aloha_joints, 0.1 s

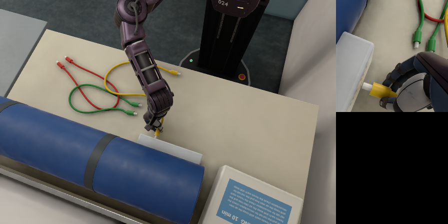R joints 97 22 -117 74 -88 71 -22, 598 -99 59, 27 45 -85, -16 -85 -50, 11, tips 12 28 104, 21 51 105, 6 51 106, -9 36 47, -18 35 43. Torso joints 652. Base. Camera 760 49 898, -27 -16 -95, -37 93 -5
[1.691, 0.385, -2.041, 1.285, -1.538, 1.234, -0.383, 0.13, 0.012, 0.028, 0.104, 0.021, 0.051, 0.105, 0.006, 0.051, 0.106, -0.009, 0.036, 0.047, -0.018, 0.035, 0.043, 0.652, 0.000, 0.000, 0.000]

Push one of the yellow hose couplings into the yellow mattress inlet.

[1.685, 0.372, -2.038, 1.250, -1.535, 1.236, -0.398, 0.00, 0.014, 0.045, 0.098, 0.018, 0.043, 0.102, 0.005, 0.041, 0.101, -0.008, 0.036, 0.047, -0.018, 0.035, 0.042, 0.652, 0.000, 0.000, 0.000]
